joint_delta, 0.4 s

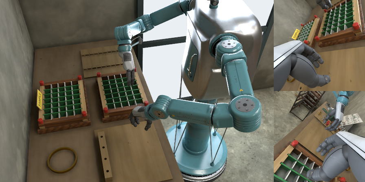R joints 66 11 -59 91 75 -77 -27, 442 69 177, 1 3 -100, -6 100 3, 53, tips 15 13 124, 21 81 125, 4 81 125. L joints 87 86 -97 119 90 -39 -14, 413 333 138, 0 0 -100, -74 68 0, 33, tips 15 -23 124, 21 -71 125, 4 -71 126. Torso joints 320. Base. Camera 507 1091 1065, -7 -72 -69, -100 10 0

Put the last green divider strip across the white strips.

R480561504607504472544510t500495500i500504500m500505500 L500500500500500500500501t500500500i500500500m500500500 B500500500
